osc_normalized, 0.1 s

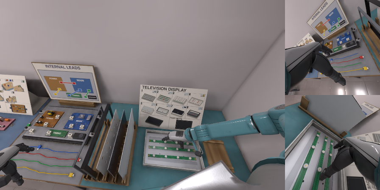R 310 -297 53, 2 1 -100, 69 72 2, 72, tips 15 -12 123, 15 105 124, 6 43 74. L 375 347 246, 0 0 -100, -100 0 0, 96, tips 15 12 123, 21 -106 124, 4 -106 125. Base. Head -20 45. Camera 96 -28 751, 67 -25 -70, -35 -94 0

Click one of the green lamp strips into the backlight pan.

[0.018, -0.016, -0.003, -0.003, 0.008, 0.113, -0.49, 0.000, 0.000, 0.000, 0.000, 0.000, 0.000, 0.000, 0.000, 0.000, 0.000, 0.000, 0.000, 0.000, 0.000, 0.000, -1.00, 0.000, 0.000, 0.000, 0.000, 0.000, 0.000, 0.000, 0.000, 0.000, 0.000, 0.000, 0.000, 0.000, 0.000]
